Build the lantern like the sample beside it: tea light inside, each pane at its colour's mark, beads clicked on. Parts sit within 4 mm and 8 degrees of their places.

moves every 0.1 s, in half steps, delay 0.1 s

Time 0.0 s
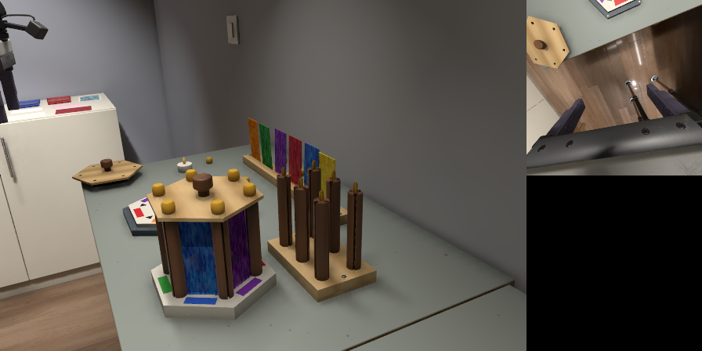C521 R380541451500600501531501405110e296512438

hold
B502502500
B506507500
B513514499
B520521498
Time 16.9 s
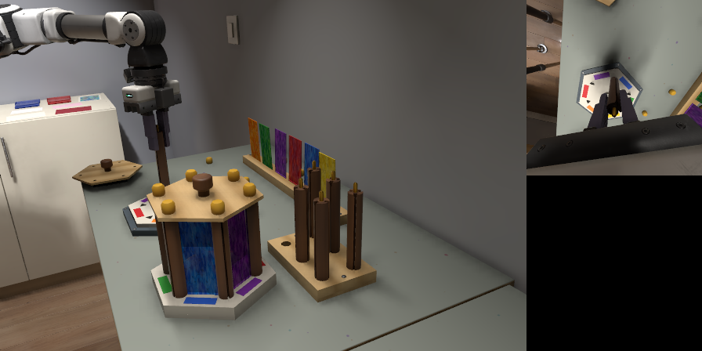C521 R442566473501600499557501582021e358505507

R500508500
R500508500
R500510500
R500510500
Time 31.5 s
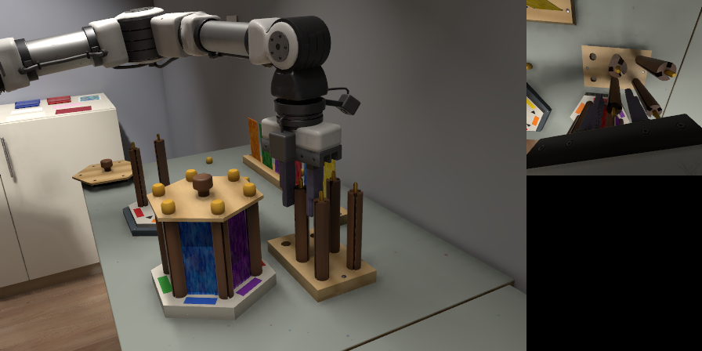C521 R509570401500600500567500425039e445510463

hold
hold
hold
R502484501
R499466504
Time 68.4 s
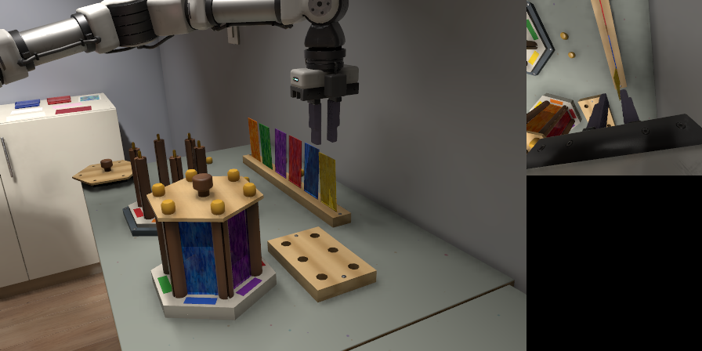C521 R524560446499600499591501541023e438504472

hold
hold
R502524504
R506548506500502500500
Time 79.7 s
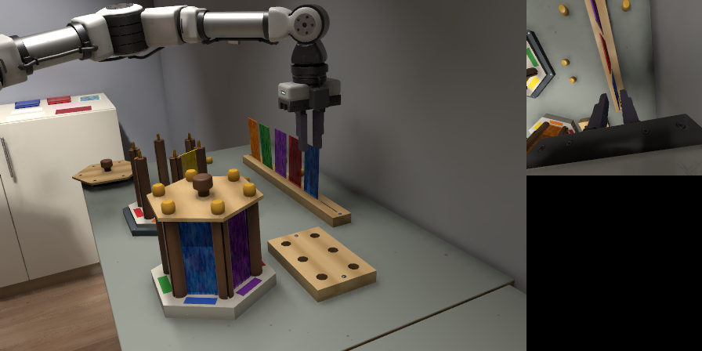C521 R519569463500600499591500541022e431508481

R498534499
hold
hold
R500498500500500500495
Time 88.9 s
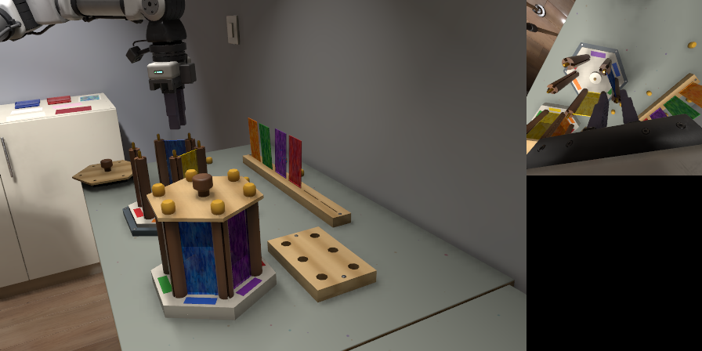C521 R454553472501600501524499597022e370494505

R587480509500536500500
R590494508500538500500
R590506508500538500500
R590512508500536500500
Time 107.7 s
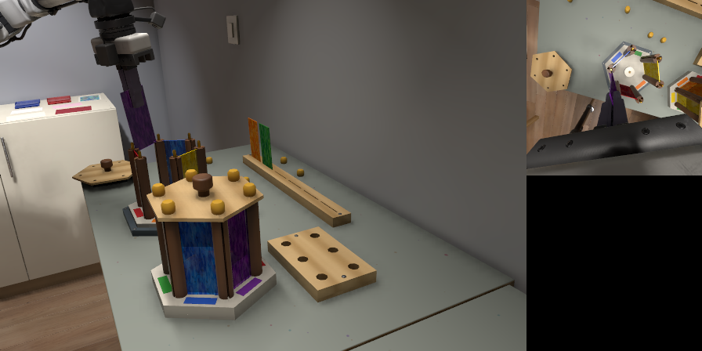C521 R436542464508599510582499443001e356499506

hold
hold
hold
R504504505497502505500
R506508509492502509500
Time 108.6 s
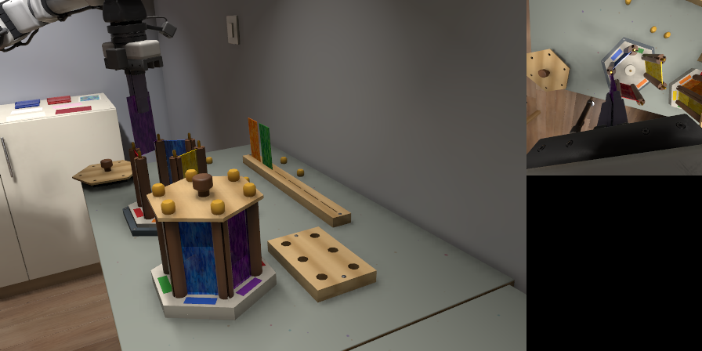C521 R437546466502600502581500442001e358502507

R502588501
R500590500
R498578499
R498562499
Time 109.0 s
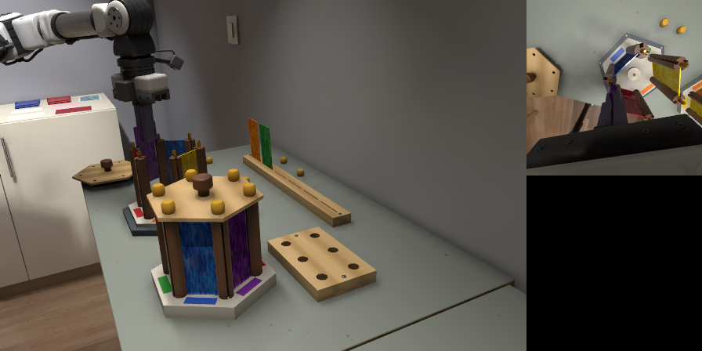C521 R438565467500600501581501442001e359512508

R500534500
R499512502
hold
hold
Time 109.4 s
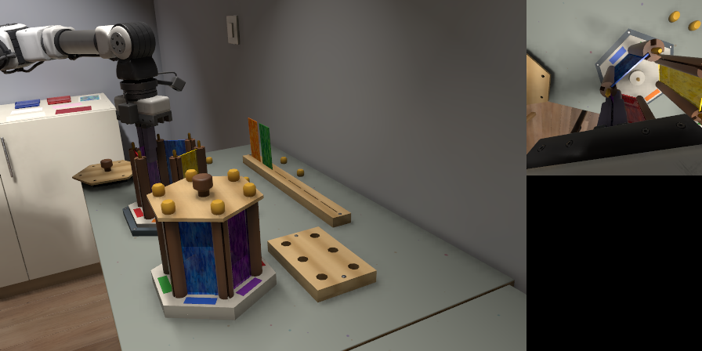C521 R437571466500600501581500442001e358514509

R500502500500500500521
hold
hold
hold
R502500501
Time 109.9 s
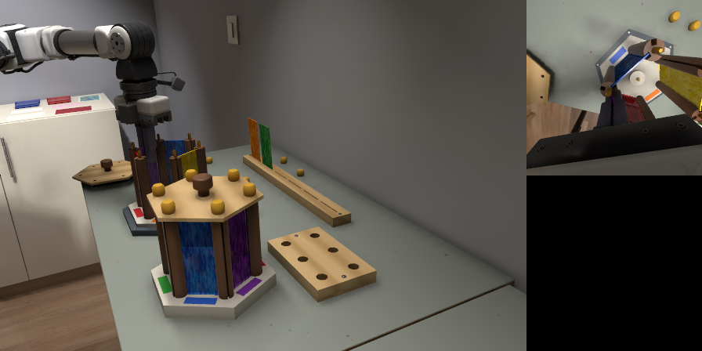C521 R437571467501600501581500442009e358514509

hold
hold
hold
R500480500
R500458500
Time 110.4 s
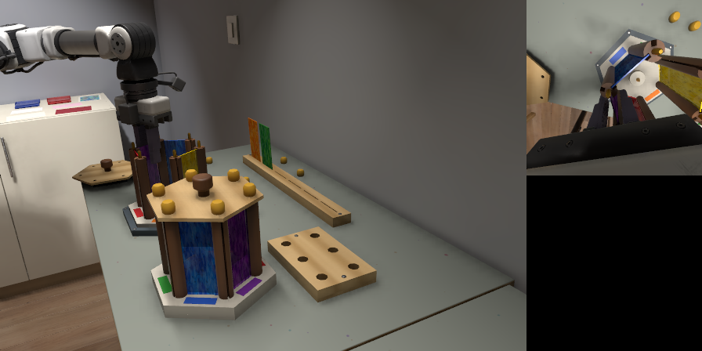C521 R438571467500600501581500442022e359514509

R500442500500494500500
R504434505500488500500
R512422518500478500500
R524416532500468500500
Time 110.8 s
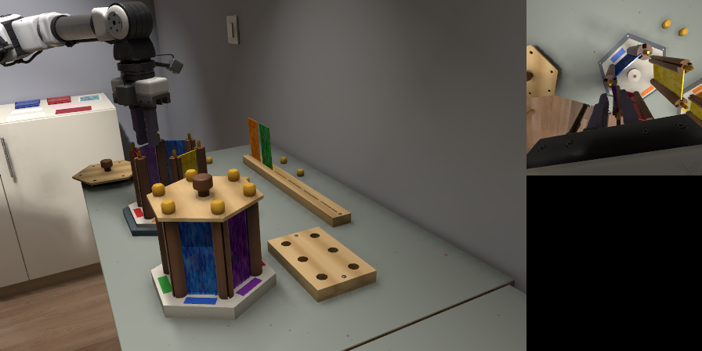C521 R438560467501600501584500445022e359509508

R543432554500462500500
R557460573500462500500
R567490584500464500500
R570508586500464500500
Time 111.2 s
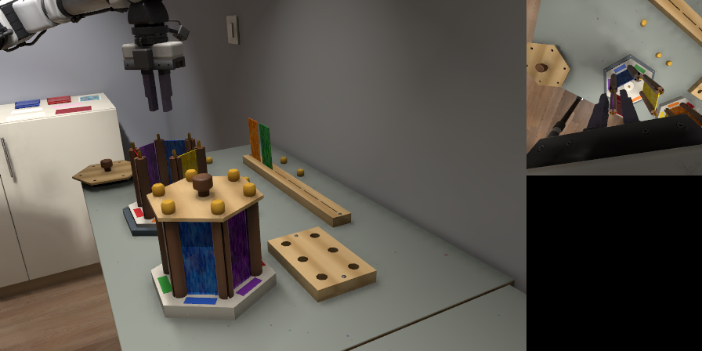C521 R446547477500600501594500467022e362501507

R575518580500462500500
R582520572500462500500
R590520563501462498500
R596520558503464499500
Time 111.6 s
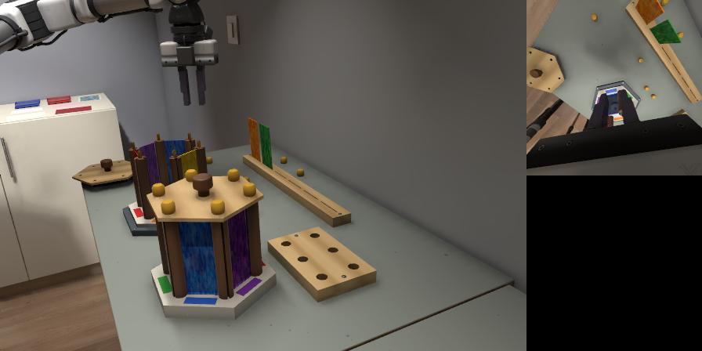C521 R463549495500600500600500497022e378502506

R600520548503464499500
R603522540503464499500
R603528536501462498500
R596534532501464498500
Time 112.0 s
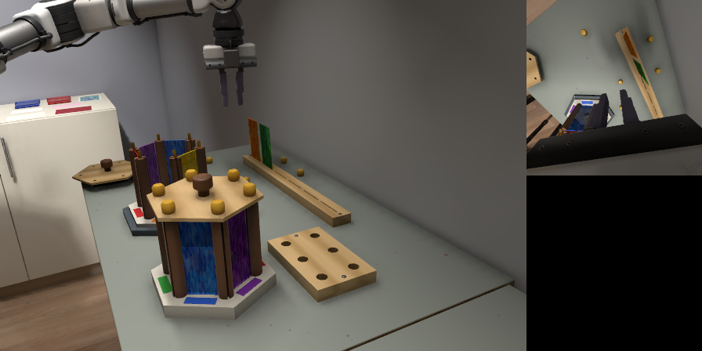C521 R484553505499600500597501523022e398504502

R570546524503470499500
R542552513503480499500
R519536508501490498500
R506516502
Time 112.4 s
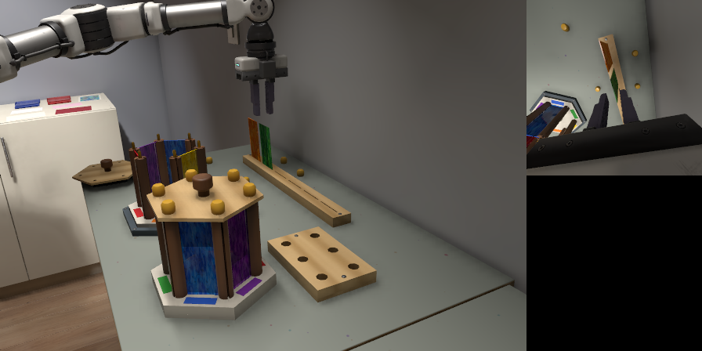C521 R496561509499600500592501540022e408507498

hold
hold
R499524497
R497546493
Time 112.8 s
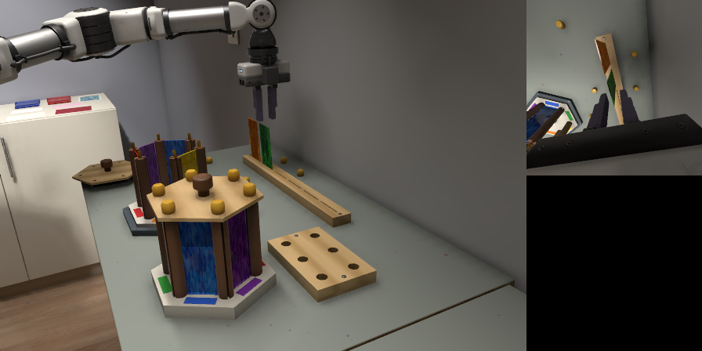C521 R497563509500600500591500541022e408508498

R497560493
R499554497
R500534500
hold
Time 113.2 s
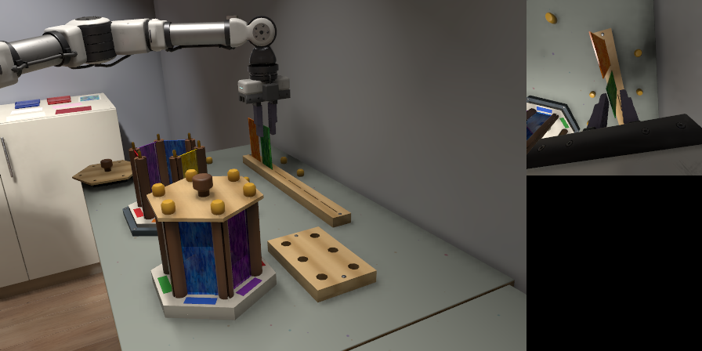C521 R497574508500600500591500541022e408514499

hold
R500500500502500501495
R500500500
R500500500500500500500
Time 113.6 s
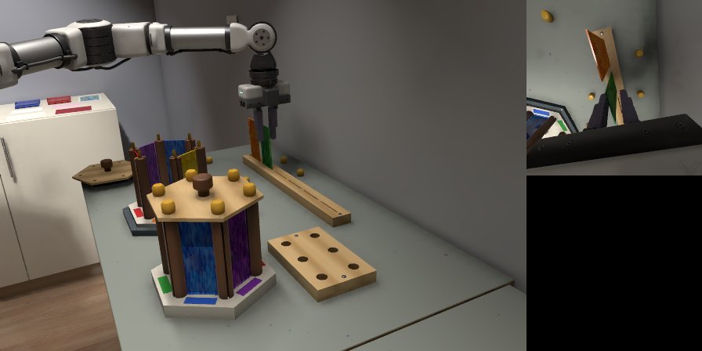C521 R497574508500600500591500541022e408514499

hold
hold
R500500500500500500495
hold
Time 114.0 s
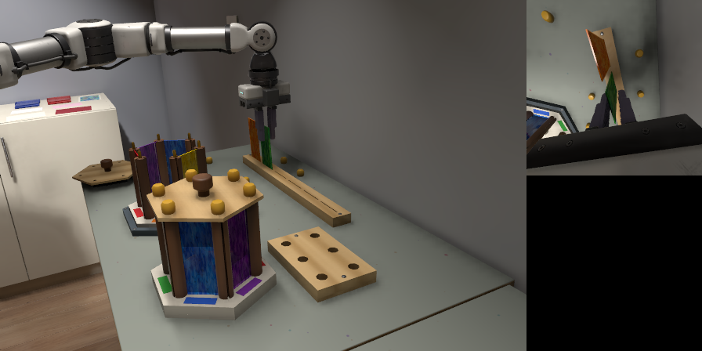C521 R497574509500600500591500541017e408514499

R500500500500500500497
hold
R500500500500500500497
hold
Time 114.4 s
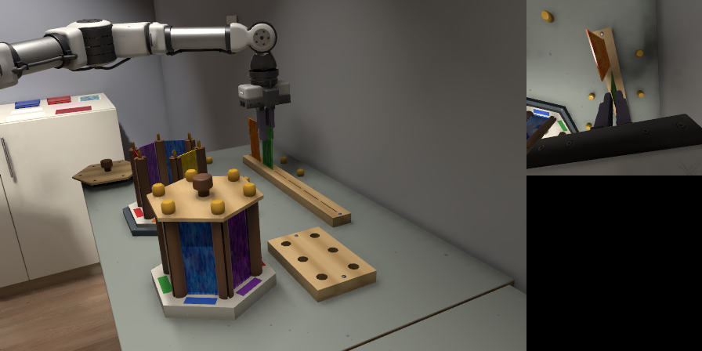C521 R497574508500600500591500541007e408514499

R500500500500500500497
hold
hold
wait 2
R500480500
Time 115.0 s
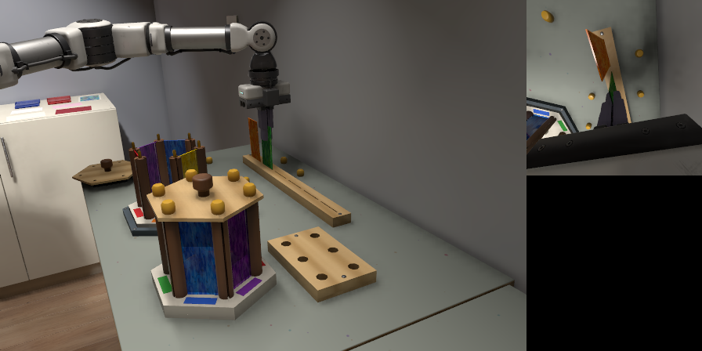C521 R497574508500600500591500541001e408514499

R498460499
R488440485502500501500
R474432466503500502500
R463432447504500501500
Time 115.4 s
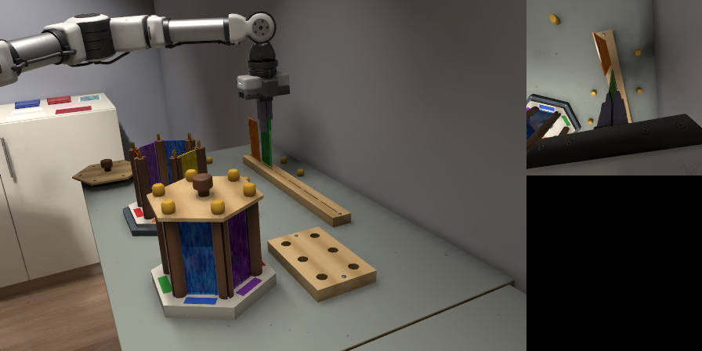C521 R496567507500600501591500541001e407510499

R453438433504500501500
R445446426505500503500
R444448425505500503500
R445450424503500502500
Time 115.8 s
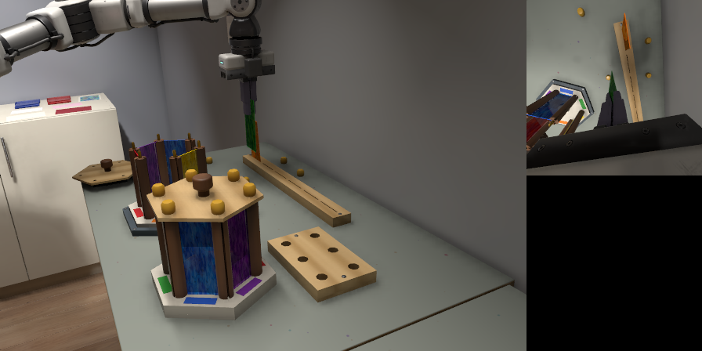C521 R487554495499600505591499541001e398501501

R445450424503500502500
R443450422504500505500
R443448422
R446448422503500502500
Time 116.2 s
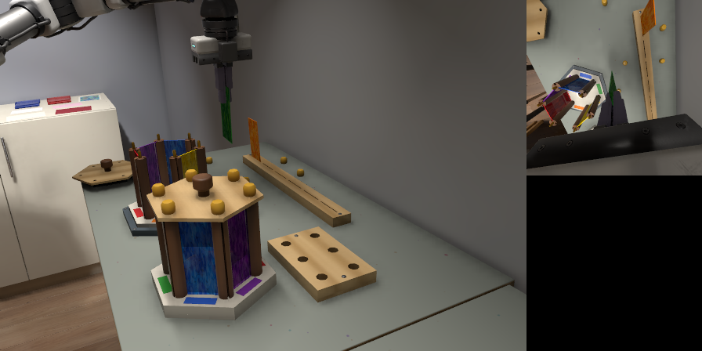C521 R475544479497600508591499541001e392493501

R445454426503500502500
R457474438503500502500
R469496456
R485506476501498503500
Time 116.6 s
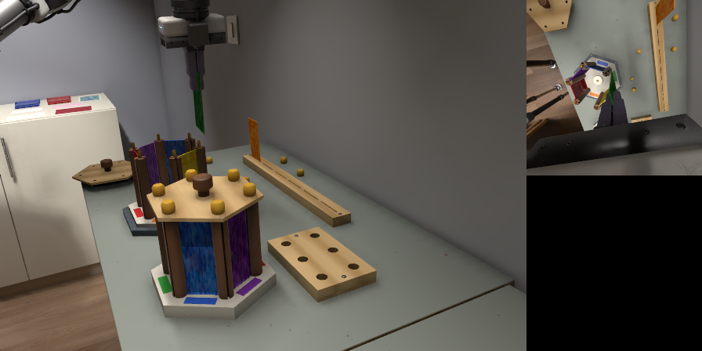C521 R464535465496599512591499541001e388485499

hold
hold
R500500500
hold
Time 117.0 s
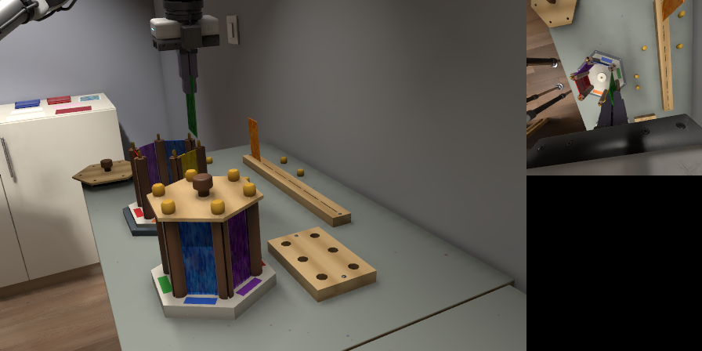C521 R462536461495599512591499542001e388485499

R499504502
R499510502
R500512500
R500512500
R500512500
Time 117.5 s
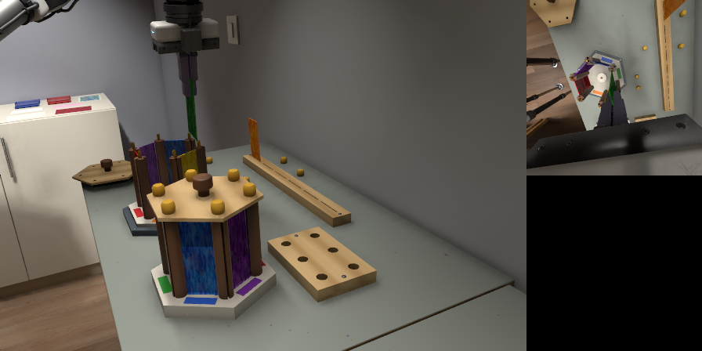C521 R462538462495599512591500542001e388485499

R500512500
R500510500
R500510500
R501508498
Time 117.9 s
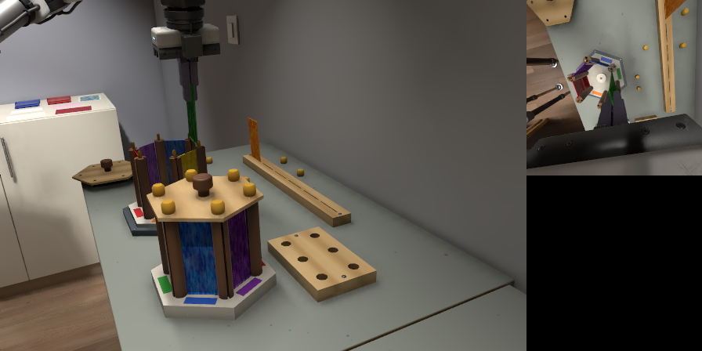C521 R462540462495599512591500542001e388486500

R503506495
R503506495
R501508498
R500510500
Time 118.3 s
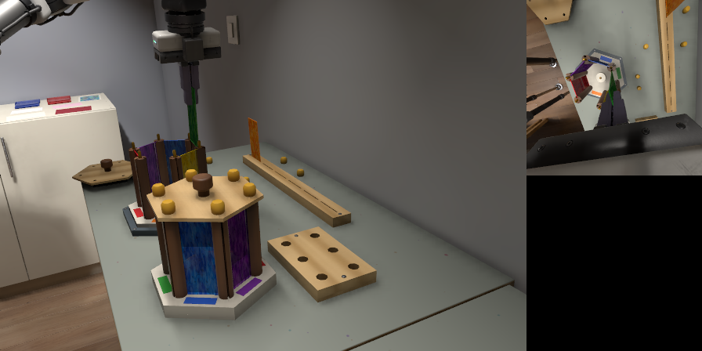C521 R463542461495599512591500542001e389487500

R499508502
R499506502
hold
R500500500
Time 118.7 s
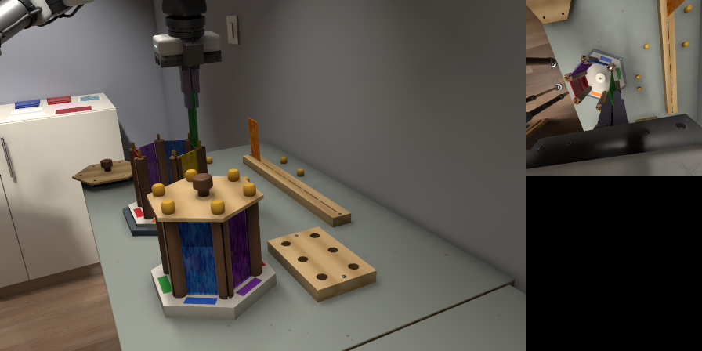C521 R462543461495599512591500542001e389488500

hold
hold
R498502503495502497500
R496504509488502492500
R494510513484500492500
